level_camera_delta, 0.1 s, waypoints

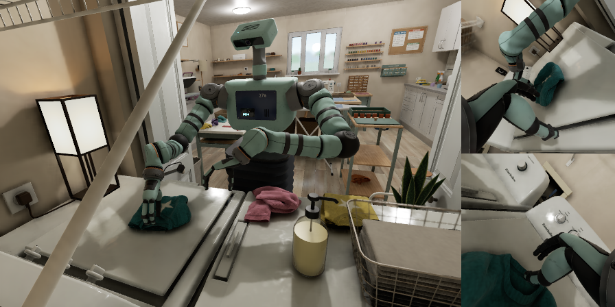R -252 406 566, -1 99 -13, -7 -13 -99, 33, tips 13 17 104, 18 62 105, 3 62 105. L -60 363 659, -21 97 -13, 97 23 10, 66, tips 13 0 105, 17 -79 105, 3 -79 105. Base. Camera 470, -2 35 94, 100 6 0

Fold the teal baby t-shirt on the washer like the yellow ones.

R499514502499499500500t500500500i500500500m500500500 L500500500500500500501t500500500i500499500m500500500 B500500500
